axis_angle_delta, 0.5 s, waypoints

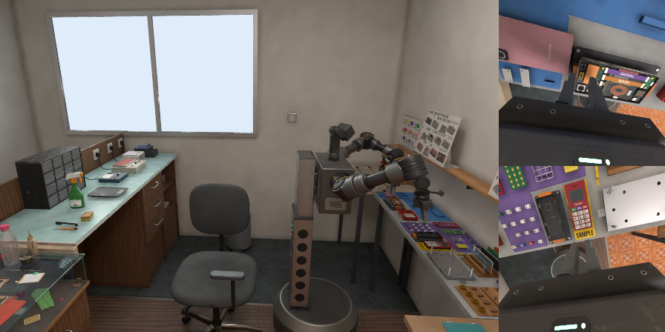R 476 -300 1013, 25 0 -97, 0 -100 -1, 13. L 537 320 906, 0 0 -100, -1 -100 0, 24. Base. Camera -318 -1877 1754, -7 96 -29, 100 7 0

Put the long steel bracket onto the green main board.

right position: 0.0 0.0 0.0
left position: -3.8 11.1 -0.6
base: 0.0 0.0 0.0
